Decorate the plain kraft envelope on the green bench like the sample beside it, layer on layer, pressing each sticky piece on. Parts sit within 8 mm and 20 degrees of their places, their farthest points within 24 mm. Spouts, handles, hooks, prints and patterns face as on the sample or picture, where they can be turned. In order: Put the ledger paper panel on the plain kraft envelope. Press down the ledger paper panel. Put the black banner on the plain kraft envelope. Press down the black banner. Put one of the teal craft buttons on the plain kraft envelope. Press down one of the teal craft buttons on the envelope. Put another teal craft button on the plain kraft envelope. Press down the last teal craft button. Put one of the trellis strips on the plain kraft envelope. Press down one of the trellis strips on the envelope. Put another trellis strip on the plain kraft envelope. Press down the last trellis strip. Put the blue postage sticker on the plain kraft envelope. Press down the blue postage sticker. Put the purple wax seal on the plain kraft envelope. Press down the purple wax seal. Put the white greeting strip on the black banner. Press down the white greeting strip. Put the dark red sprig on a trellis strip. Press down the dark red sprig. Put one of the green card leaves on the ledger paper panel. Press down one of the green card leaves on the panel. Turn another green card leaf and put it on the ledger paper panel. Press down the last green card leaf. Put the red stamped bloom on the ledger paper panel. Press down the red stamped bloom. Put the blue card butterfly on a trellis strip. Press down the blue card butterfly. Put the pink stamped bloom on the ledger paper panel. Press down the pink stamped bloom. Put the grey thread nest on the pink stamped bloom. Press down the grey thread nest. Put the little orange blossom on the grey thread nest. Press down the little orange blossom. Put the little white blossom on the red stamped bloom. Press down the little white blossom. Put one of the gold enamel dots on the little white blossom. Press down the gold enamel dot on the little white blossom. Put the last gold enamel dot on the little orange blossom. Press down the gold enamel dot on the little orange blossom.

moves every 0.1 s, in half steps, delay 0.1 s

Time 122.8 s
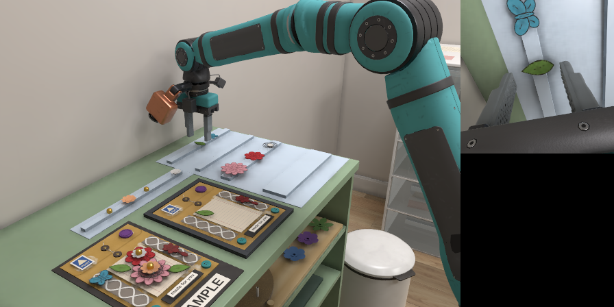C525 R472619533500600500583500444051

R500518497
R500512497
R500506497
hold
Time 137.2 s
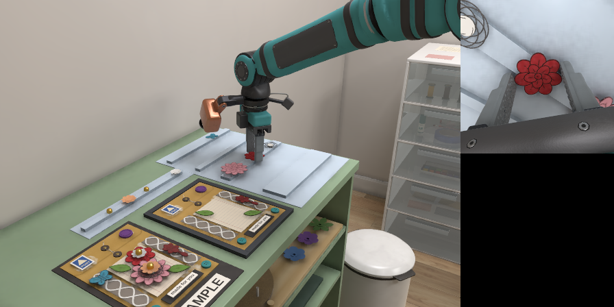C525 R510623511500600500530500405052

R495468484
R489460466
R479458438
R470462413
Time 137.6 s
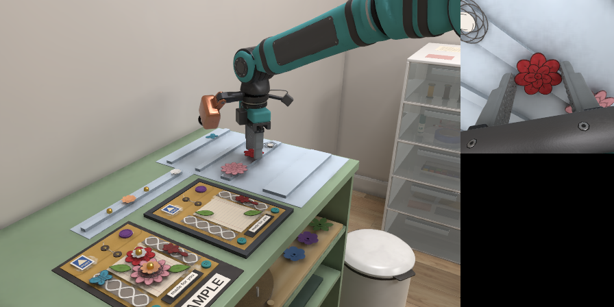C525 R510620509500600500530500405052

R462470389
R456478373
R453486366
R452492361
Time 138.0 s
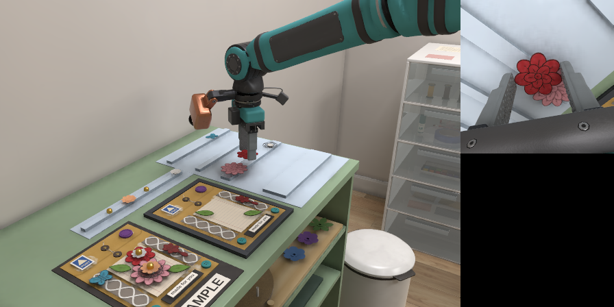C525 R504615495500600500530500405052

R452496361
R452496361
R454500367
R458504376
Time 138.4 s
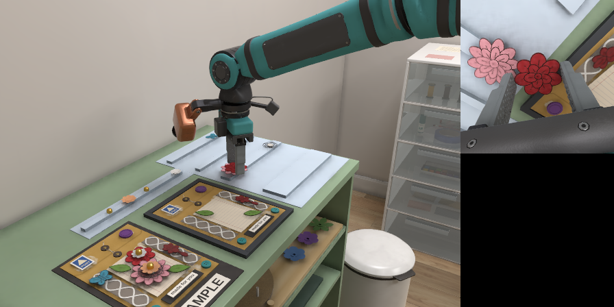C525 R497614474500600500530500405052

R464512395
R470516413
R477520432
R485524449
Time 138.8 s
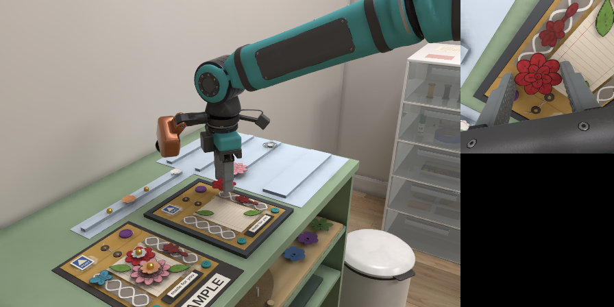C525 R491616457500600500530500405052

R489524466
R495520479
R497520490500500500500
R501518494
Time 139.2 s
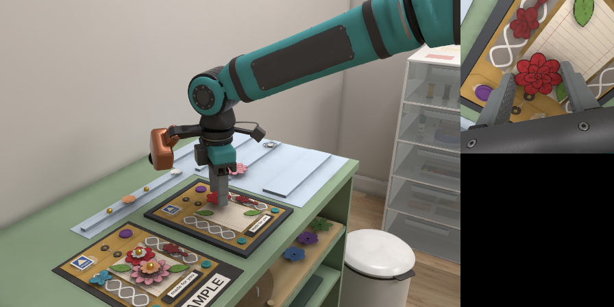C525 R488620451500600500530500405052

R502516499
R502510499
hold
hold
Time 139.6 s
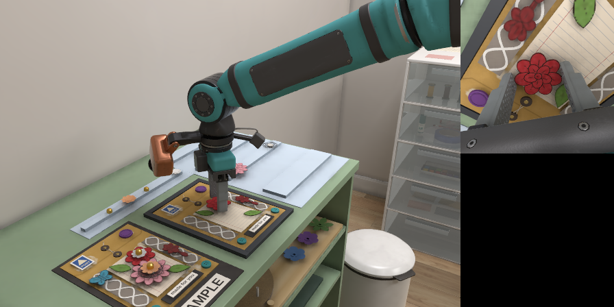C525 R488623450500600500530500405052

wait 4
R501498502
hold
hold
R502498499500500500510
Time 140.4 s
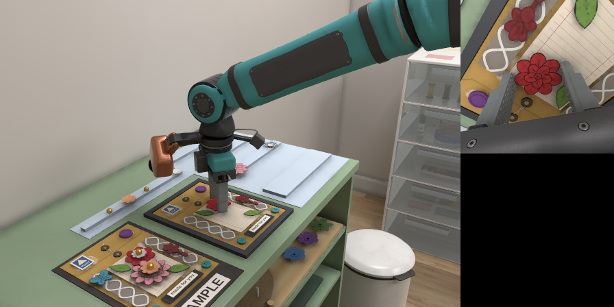C525 R488623451500600500530500405052

R502498499500500500506
hold
hold
R502496499
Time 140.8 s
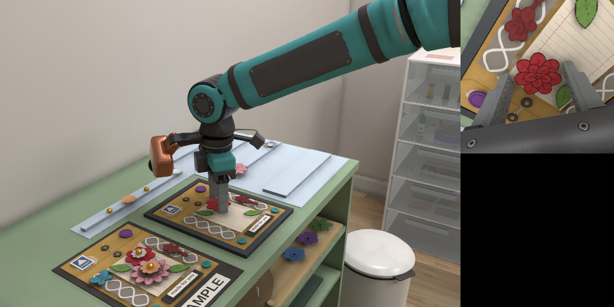C525 R488623451500600500530500405058

R502490499
R502486499
hold
hold
hold
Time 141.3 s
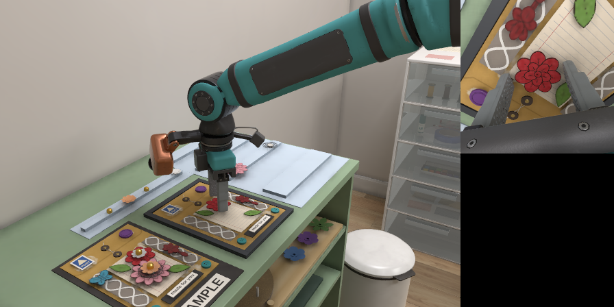C525 R488622451500600500530500405058

hold
R502498499500500500460
R502498499500500500460
R502498499500500500460
R502498499500500500477
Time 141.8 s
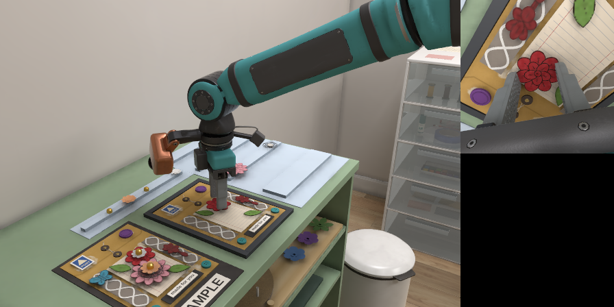C525 R488621451500600500530500405030

hold
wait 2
R502504499
R502508499
R502510499
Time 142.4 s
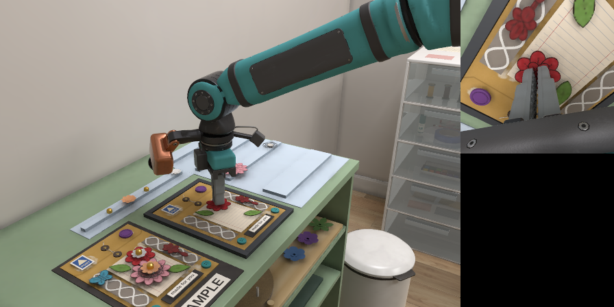C525 R488622450500600500530500405004

R500508500
R500506500
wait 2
R500486500
R501468502
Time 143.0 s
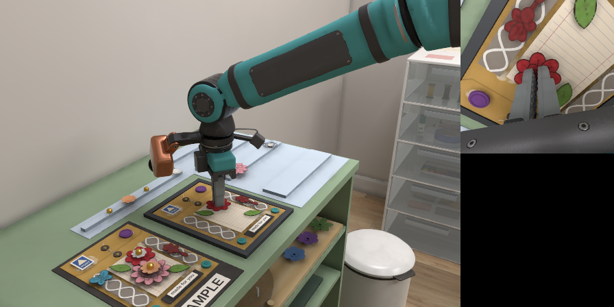C525 R488623450500600500530500405004

R500456513500494500500
R500450530501488502500
R497460560500482500500
R494468589500478500500
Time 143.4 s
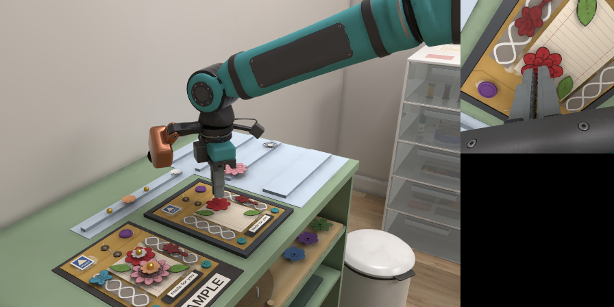C525 R488617453500600500533500406004

R491480616500478500500
R489486633500476500500
R489492643500476500500
R491496646502476499500
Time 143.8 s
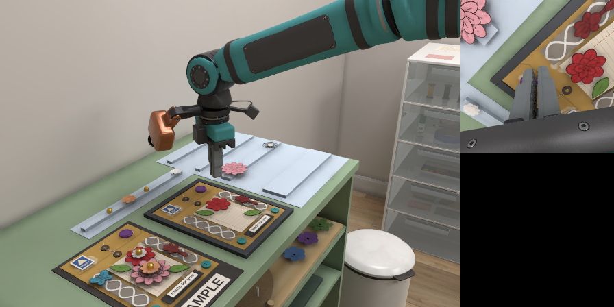C525 R486614470500600499544499410004

R489498647503476500500
R489498647503476500500
R489498647501476502500
R489498647500476500500
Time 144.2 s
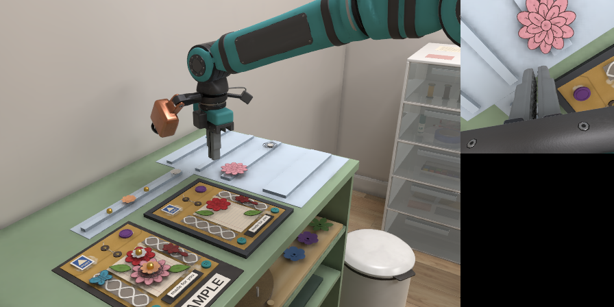C525 R484614495500600499557500418004

R489498647500476500500
R488498648502476499500
R488498648503476500500
R488500646503476500500
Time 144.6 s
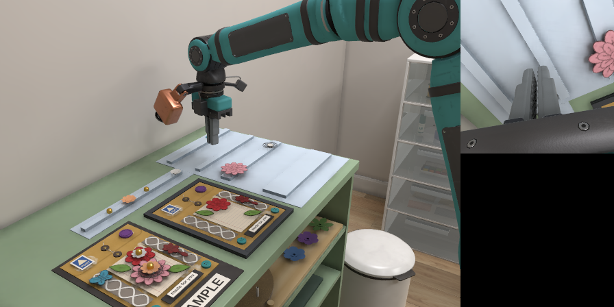C525 R483614515500600499565499424004

R491502636503476500500
R490506622502476499500
R493508602502476499500
R492508580500476500500
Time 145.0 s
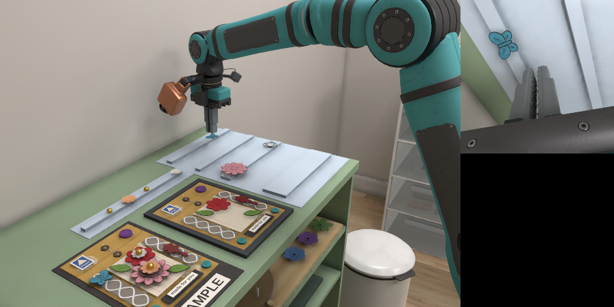C525 R481615536500600499575500433004

R496508558500478500500
R497506537500482500500
R499502518501486502500
hold
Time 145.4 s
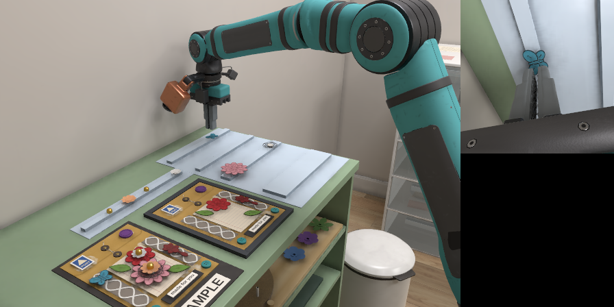C525 R480616545500600499582499442004

hold
hold
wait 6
R502506496502500499534
R505518496
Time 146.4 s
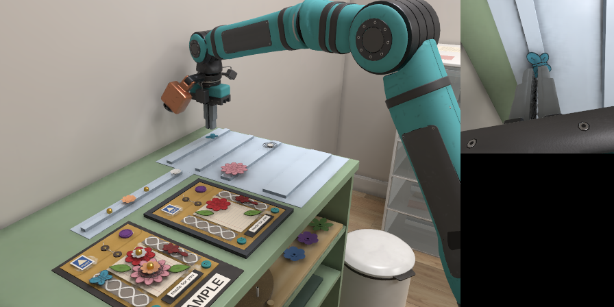C525 R480617546500600500583500444004

R505528496
R505530496500500500500
R503526498
R502520496
